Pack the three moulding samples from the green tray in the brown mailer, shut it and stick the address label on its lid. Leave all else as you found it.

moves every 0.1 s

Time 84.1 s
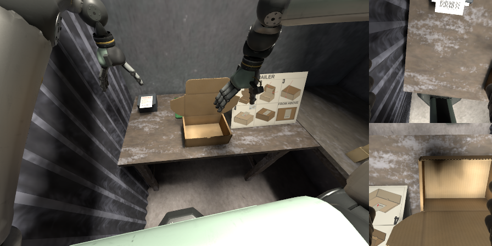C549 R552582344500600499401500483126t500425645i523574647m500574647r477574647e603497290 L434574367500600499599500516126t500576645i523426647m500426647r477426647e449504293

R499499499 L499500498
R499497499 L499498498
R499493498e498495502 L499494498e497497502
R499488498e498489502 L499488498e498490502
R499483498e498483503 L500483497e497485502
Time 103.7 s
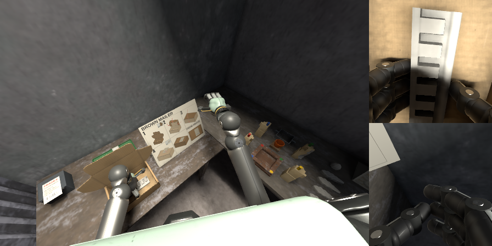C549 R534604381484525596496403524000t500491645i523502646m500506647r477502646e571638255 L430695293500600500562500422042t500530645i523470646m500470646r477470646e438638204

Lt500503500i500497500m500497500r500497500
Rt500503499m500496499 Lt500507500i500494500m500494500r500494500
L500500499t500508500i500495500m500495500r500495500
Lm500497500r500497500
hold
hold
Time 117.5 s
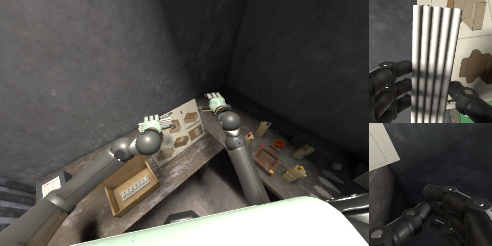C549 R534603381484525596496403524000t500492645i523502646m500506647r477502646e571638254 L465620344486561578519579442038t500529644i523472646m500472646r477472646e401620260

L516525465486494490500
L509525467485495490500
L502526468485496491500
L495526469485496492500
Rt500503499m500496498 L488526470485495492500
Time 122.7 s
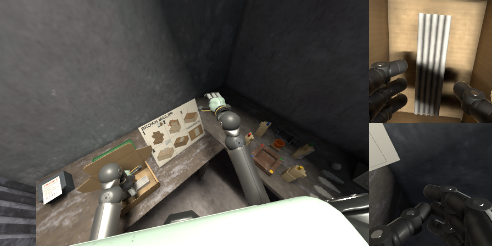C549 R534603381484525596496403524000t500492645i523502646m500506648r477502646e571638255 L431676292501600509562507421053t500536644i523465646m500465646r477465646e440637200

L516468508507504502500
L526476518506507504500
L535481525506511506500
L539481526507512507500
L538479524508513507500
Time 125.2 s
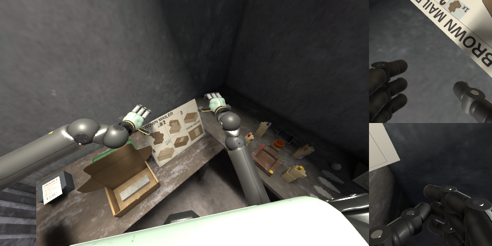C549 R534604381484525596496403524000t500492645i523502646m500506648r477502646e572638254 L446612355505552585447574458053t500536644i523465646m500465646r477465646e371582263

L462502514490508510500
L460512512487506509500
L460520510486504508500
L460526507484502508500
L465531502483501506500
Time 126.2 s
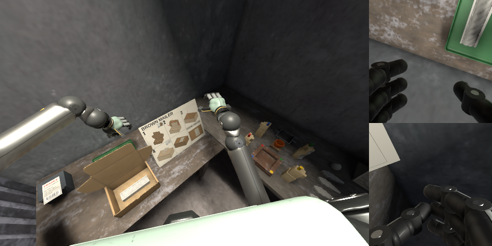C549 R534604380484525596496403524000t500492645i523502646m500506648r477502646e572638254 L410645356497591541430527434053t500536644i523465646m500465646r477465646e370575265

L491546484483502503500
L495546482484503503500e514505518
L497544482485503503500e515503519
L498540483486502503500e516504519
L500531486490502502500e514503516
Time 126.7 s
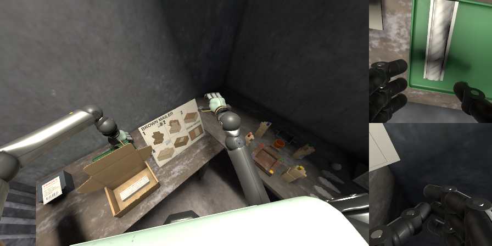C549 R534603380484525596496403524000t500492645i523502646m500506648r477502646e572638254 L407669346493599513425504433053t500536644i523465646m500465646r477465646e377578274

L500517492494501502500e510501511
L500507495497501501500
hold
hold
L501499499
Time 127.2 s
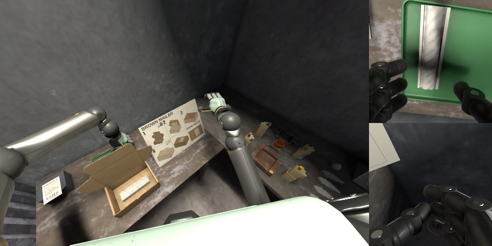C549 R534603380484525596496403524000t500492645i523502646m500506648r477502646e572638254 L407673345492599510425501434053t500536644i523465646m500465646r477465646e379579277

L501501499
L501508499498500499500
L502517498496500497500
L502528497495501495500
L501535497494501495500
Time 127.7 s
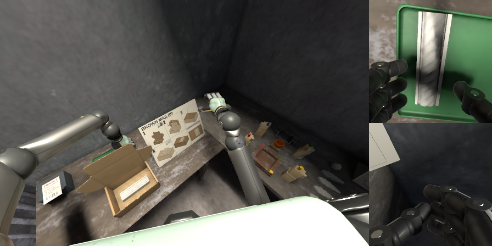C549 R534603380484525596496403524000t500492645i523502646m500506648r477502646e572638254 L407683344498600503424500435053t500536644i523465646m500465646r477465646e382582278

L500532499496501497500
L499527501t500499500i500502500m500501500r500501500
L498518501500500500500t500495500i500505500m500505500r500505500
L499510500t500492500i500508500m500508500r500508500
L500503500t500489500i500510500m500511500r500511500
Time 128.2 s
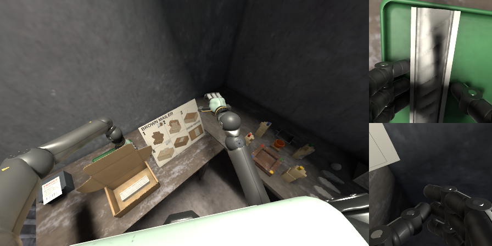C549 R534603380484525596496403524000t500492645i523502646m500506648r477502646e572638254 L407694345500600500424500435044t500532645i523470647m500470646r477470646e389588281

Lt500495500i500503500m500502500r500502500
L500499499t500490498i500504499m500503499r500503499
Lt500482495i500507498m500507498r500507498
L501498499t500481493i500509497m500509497r500509497
L501492499t500479493i500513497m500512497r500513497
L501483500m500513497
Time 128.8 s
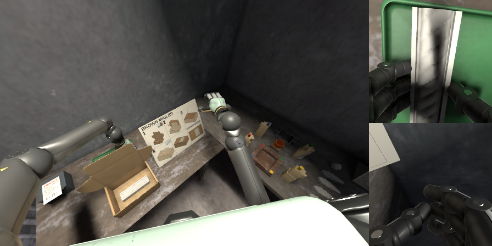C549 R534604380484525596496403524000t500492645i523502646m500506648r477502646e572638254 L407692345500600500424500435038t500528644i523472646m500472646r477472646e389588281

L501472502501499499500
L500462505502498497500
L499457512505495494500
L499455520508492491500e485481494
L498453522509491489500
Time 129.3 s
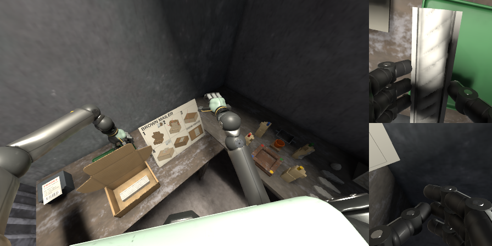C549 R534603380484525596496403524000t500492645i523502646m500506648r477502646e572638254 L406671352510599510431514429038t500528644i523472646m500472646r477472646e381579278

L498452522510490489500
L498451519511489490500
L498450516512489491500
L499450514512489492500
L501451513513489493500
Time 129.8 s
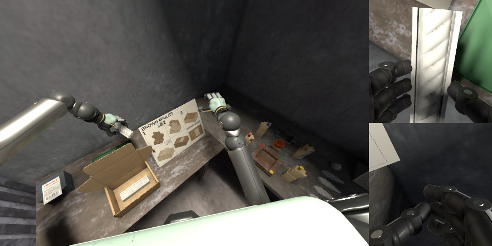C549 R534603380484525596496403524000t500492645i523502646m500506648r477502646e572638254 L405644363522591534451540423038t500528644i523472646m500472646r477472646e371573269

L503454511514490494500
L506455510515491494500
L511458509516493494500
L515463508516494495500
L520467509517495495500e493500485
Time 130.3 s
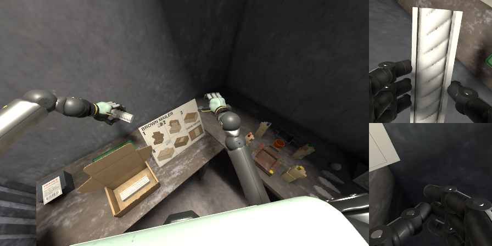C549 R534603380484525596496403524000t500492645i523502646m500506648r477502646e572638254 L411622370524575562468567432038t500528644i523472646m500472646r477472646e364571257

L526472510518497496500
L531477508518497496500
L536481506518497495500
L540485503517496495500
L545489499516495495500
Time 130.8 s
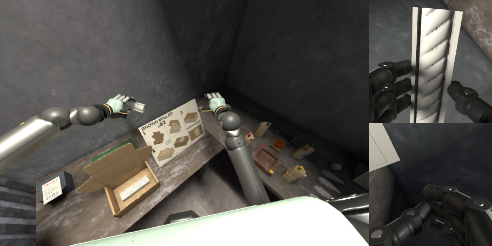C549 R534603381484525596496403524000t500492645i523502646m500506648r477502646e572638254 L429610374523548584479587456038t500528644i523472646m500472646r477472646e364577253

L548494492513492493500
L551498484509490492500e515528509
L548500476504489491500e518526512
Rm500497498 L547502469499488491500e520526514
L542503464495488491500
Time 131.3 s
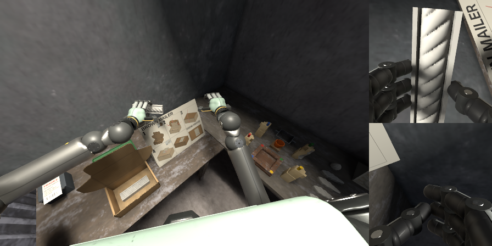C549 R534604380484525596496403524000t500492645i523502646m500506647r477502646e572638254 L454610363512539591502592461038t500528644i523472646m500472646r477472646e372591258

L538504462493488492500
Rm500497499 L533508461491488492500
L527511462489488493500e537543504
L521515465487489494500e541548496
L515520467486489494500e538541492
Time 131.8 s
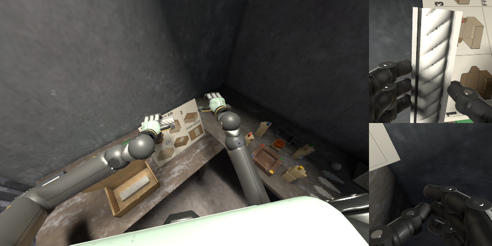C549 R534603381484525596496403524000t500492645i523502646m500507647r477502646e571638254 L469617342499556583525580446038t500528644i523472646m500472646r477472646e389610261

L510524471485490495500e532531490
L507527475485491496500e530528486
L503530477484492495500e528527481
L500530478484492495500e525525477
L496531477484493495500e523524471
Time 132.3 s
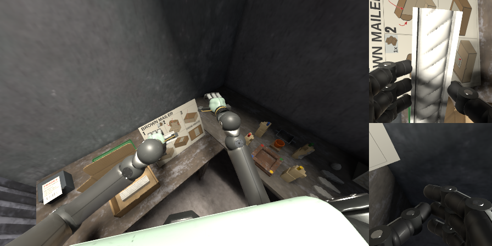C549 R534604381484525596496403524000t500492645i523502646m500507647r477502646e571638254 L471633329494579561542558430038t500528644i523472646m500472646r477472646e404626252

L493531476485494494500
Rm500496499 L489530475485495494500
L485529475486495494500
L479527474487495495500
L473525473489496496500
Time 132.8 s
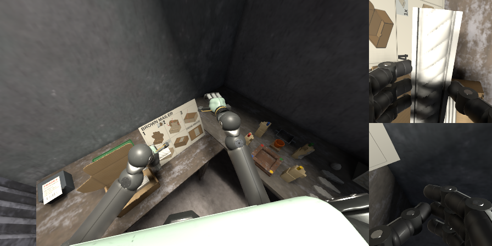C549 R534604381484525596496403524000t500492645i523502646m500506648r477502646e571638254 L462650315499593537554532422038t500528644i523472646m500472646r477472646e415636231

L468522472491496497500
L464521470493496498500
L462520469494497498500
L461519470494497498500
L462518471494497498500
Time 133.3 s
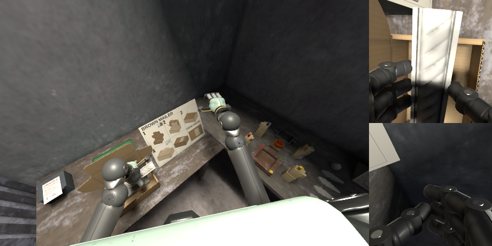C549 R534604381484525596496403524000t500492645i523502646m500506648r477502646e572638255 L442662299503597524560518422038t500528644i523472646m500472646r477472646e423636206

L465517474494497499500
L474512481495497500500
L484507489
L492503495499500500500
L498500498
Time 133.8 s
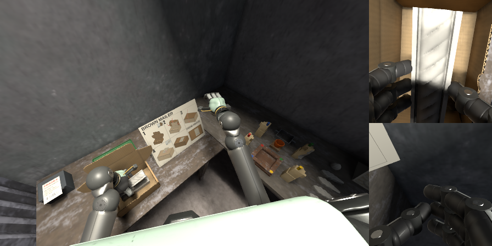C549 R534604381484525596496403524000t500492645i523502646m500506648r477502646e571638255 L431667291504598518562512423038t500528644i523472646m500472646r477472646e431636197

hold
hold
L500505500498500501500
L499512501496500501500
L498521503492500502500
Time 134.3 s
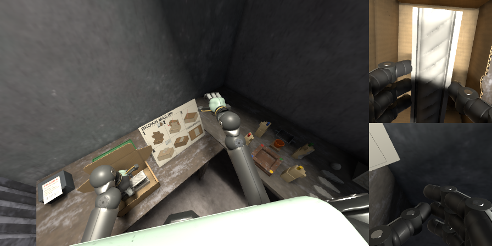C549 R534604381484525596496403524000t500492645i523502646m500506648r477502646e571638255 L431671292502599514562509422038t500528644i523472646m500472646r477472646e430636198

L498528504490500502500
L498528503491500502500
L500523501494500501500
L500516499497500500500
L500511498498500500500t500484495i500510497m500509498r500509498
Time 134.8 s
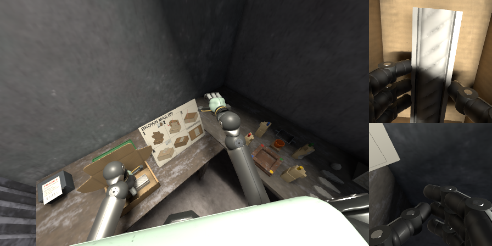C549 R534604381484525596496403524000t500492645i523502646m500506648r477502646e571638254 L430685292500600500562500422038t500528644i523472646m500472646r477472646e429637205

L501506499t500495499i500503500m500503500r500503500
Lt500501500i500499500m500499500r500499500
hold
Li500499500m500499500r500499500
L500500499t500501500i500499500m500499500r500499500
Lt500502500i500497500m500497500r500497500
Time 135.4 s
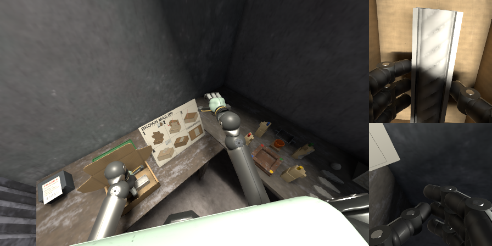C549 R534604381484525596496403524000t500492645i523502646m500506648r477502646e571638255 L430685293500600500562500422043t500531645i523471647m500470646r477470646e429638205

Lt500506500i500494500m500494500r500494500
Lt500507500i500495500m500495500r500495500
Lt500505500
hold
hold
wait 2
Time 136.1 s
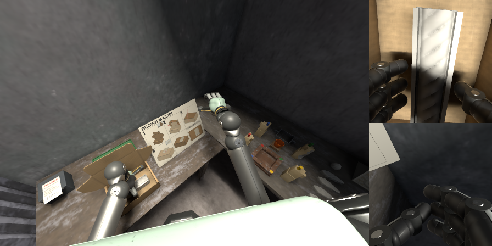C549 R534604381484525596496403524000t500492645i523502646m500506648r477502646e571638255 L430686293500600500562500422053t500537644i523466647m500465646r477465646e430638205

L501495499502500500500
L501489498504500500500
L501480496506500499500
L502473495508500499500
L503470495509500499500
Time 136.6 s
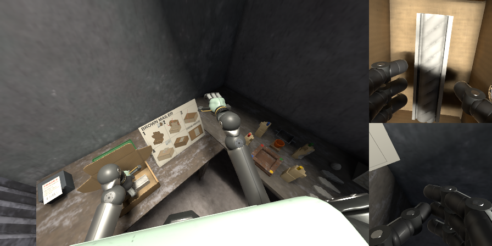C549 R534604381484525596496403524000t500492645i523502646m500506648r477502646e571638255 L431676292501599511562508422053t500537644i523466647m500465646r477465646e430636200

L502470495509500499500
L501478497507499499500
L501486498504499499500
L501494498502500500500e497499499
L500498499
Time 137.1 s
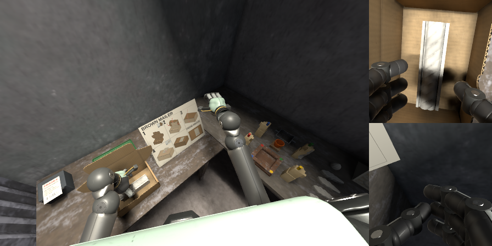C549 R534604381484525596496403524000t500492645i523502646m500506648r477502646e571638255 L432667291502598520563514423053t500537644i523466647m500465646r477465646e430635195

hold
hold
hold
B494497508
B484493521
B474488536
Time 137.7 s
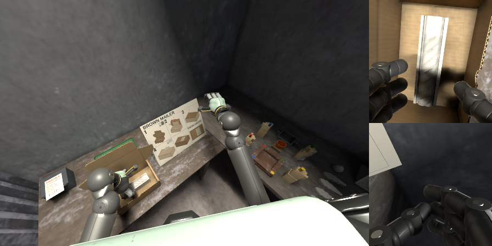C549 R534604380484525595496403525000t500492645i523502646m500506648r477502646e572638253 L432667290502598519563514423053t500537644i523466647m500465646r477465646e430635193

B465484548
B457480558
B452477566
B450475569
B449475571
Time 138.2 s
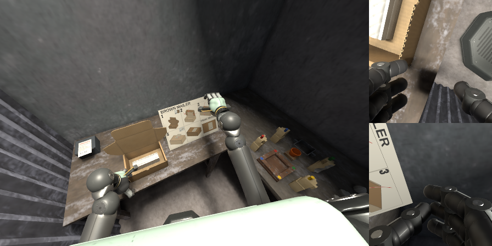C549 R534603381484525596496403524000t500492645i523502646m500506648r477502646e572638255 L432667291502598520563514423053t500537644i523466647m500465646r477465646e430635196

B451476568
B456478562
B463482552
B470486541
B480491527
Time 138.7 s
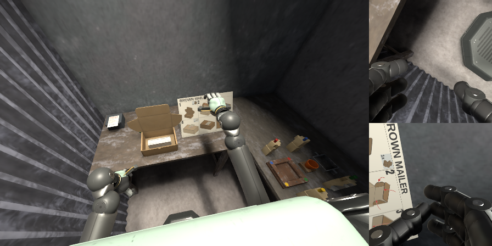C549 R534603382484524596496403524000t500492645i523502646m500506648r477502646e571638257 L431667292502598520563515424053t500537644i523466647m500465646r477465646e429635197

B491496513
hold
hold
R491502506498498500500 L497501512503500503500t500503500i500497500m500497500r500497500 B500500500
R484502508497496501500 L496501522507500506500t500505500i500494500m500495500r500495500
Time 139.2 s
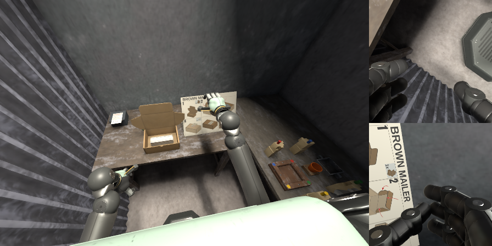C549 R533604382483526595496403526000t500492645i523502646m500506648r477502646e571638256 L431667293500598522563517424054t500537644i523465647m500465646r477465646e428635196

R473503512495493502500 L493503532510501508500i500495500m500495500
R462506517491491502500 L490505541513501509500
R454504518487492500500 L489508546515501510500
R450499514485494498500 L487510546515502510500
R448494507486496497500 L487509545515502509500
